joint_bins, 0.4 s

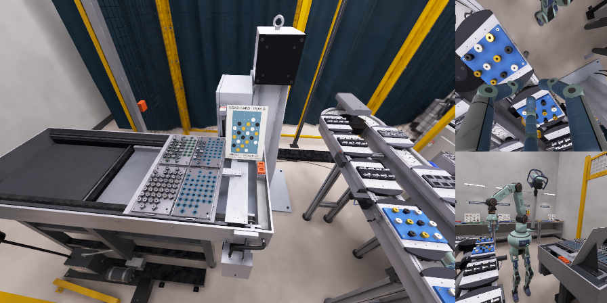R joints 64 12 113 7 52 -90, 184 -378 131, 0 0 -100, 93 36 0, 29, tips 0 -23 147, 19 11 146, -19 11 146. Torso joints 302. Base. Camera 54 211 626, 75 1 -66, 2 -100 0

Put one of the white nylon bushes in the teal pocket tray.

137 137 129 130 120 151 53 128 128 128 128 128 128 128 128 128 128 128 128 128
